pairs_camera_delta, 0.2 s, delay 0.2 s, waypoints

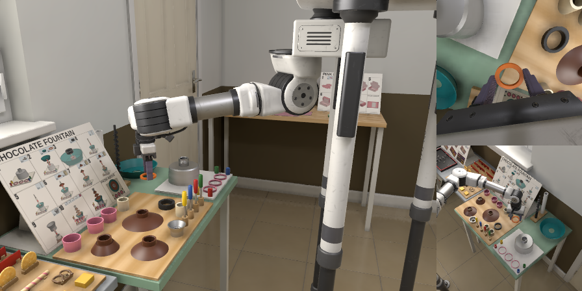R -253 101 1286, 0 95 30, 34 28 -90, 55. Base. Camera 562, 0 -96 -29

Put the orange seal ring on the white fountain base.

position x=+53 y=-48 z=+48 rotation rx=+0.0 ry=+0.1 rz=+0.0 grip=-11 | base forward=+0 left=+0 turn_left=+0.0
